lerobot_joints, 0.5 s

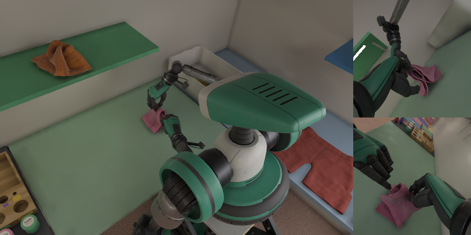R joints 70 34 -54 86 89 -77 -41, 543 -71 114, -1 1 -100, 14 99 0, 1, tips 16 40 123, 22 58 126, 4 56 125, -13 50 122, -27 52 109. L joints 17 21 -59 124 -46 -53 42, 450 -56 87, 74 -6 -67, -58 45 -68, 30, tips 15 -16 124, 15 -78 126, 6 -44 74, -10 -40 66, -22 -39 59. Torso joints 213. Base. Camera -160 515 1015, 48 -50 -72, -65 -76 9
{"right_j1.pos": 69.6, "right_j2.pos": 34.4, "right_j3.pos": -54.1, "right_j4.pos": 86.4, "right_j5.pos": 88.5, "right_j6.pos": -76.8, "right_j7.pos": -40.5, "right_grip.pos": 1, "right_thumb_x.pos": 16.0, "right_thumb_y.pos": 40.5, "right_thumb_z.pos": 123.4, "right_index_x.pos": 21.5, "right_index_y.pos": 57.6, "right_index_z.pos": 126.0, "right_middle_x.pos": 3.6, "right_middle_y.pos": 56.0, "right_middle_z.pos": 125.2, "right_ring_x.pos": -12.6, "right_ring_y.pos": 50.1, "right_ring_z.pos": 121.8, "right_little_x.pos": -27.5, "right_little_y.pos": 51.8, "right_little_z.pos": 109.4, "left_j1.pos": 17.2, "left_j2.pos": 21.3, "left_j3.pos": -58.6, "left_j4.pos": 124.1, "left_j5.pos": -46.0, "left_j6.pos": -52.9, "left_j7.pos": 42.0, "left_grip.pos": 32, "left_thumb_x.pos": 15.3, "left_thumb_y.pos": -15.5, "left_thumb_z.pos": 124.3, "left_index_x.pos": 15.2, "left_index_y.pos": -78.0, "left_index_z.pos": 125.8, "left_middle_x.pos": 6.2, "left_middle_y.pos": -43.6, "left_middle_z.pos": 74.0, "left_ring_x.pos": -9.7, "left_ring_y.pos": -40.1, "left_ring_z.pos": 66.2, "left_little_x.pos": -21.7, "left_little_y.pos": -38.6, "left_little_z.pos": 59.4, "t1.pos": 212.9, "forward.pos": 0.0, "left.pos": 0.0, "turn_left.pos": 0.0}

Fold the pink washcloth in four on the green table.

{"right_j1.pos": 69.7, "right_j2.pos": 34.5, "right_j3.pos": -54.0, "right_j4.pos": 86.6, "right_j5.pos": 88.6, "right_j6.pos": -77.0, "right_j7.pos": -40.3, "right_grip.pos": 0, "right_thumb_x.pos": 17.3, "right_thumb_y.pos": 58.5, "right_thumb_z.pos": 116.3, "right_index_x.pos": 20.4, "right_index_y.pos": 45.1, "right_index_z.pos": 121.6, "right_middle_x.pos": 4.1, "right_middle_y.pos": 49.9, "right_middle_z.pos": 122.3, "right_ring_x.pos": -12.6, "right_ring_y.pos": 49.8, "right_ring_z.pos": 121.7, "right_little_x.pos": -27.3, "right_little_y.pos": 52.5, "right_little_z.pos": 109.3, "left_j1.pos": 7.7, "left_j2.pos": 15.7, "left_j3.pos": -55.1, "left_j4.pos": 121.9, "left_j5.pos": -62.4, "left_j6.pos": -55.4, "left_j7.pos": 62.7, "left_grip.pos": 26, "left_thumb_x.pos": 15.4, "left_thumb_y.pos": -19.4, "left_thumb_z.pos": 124.3, "left_index_x.pos": 15.2, "left_index_y.pos": -74.4, "left_index_z.pos": 124.8, "left_middle_x.pos": 6.2, "left_middle_y.pos": -44.0, "left_middle_z.pos": 74.2, "left_ring_x.pos": -9.7, "left_ring_y.pos": -40.1, "left_ring_z.pos": 66.2, "left_little_x.pos": -21.5, "left_little_y.pos": -38.6, "left_little_z.pos": 59.4, "t1.pos": 213.0, "forward.pos": -0.1, "left.pos": 0.0, "turn_left.pos": 0.0}
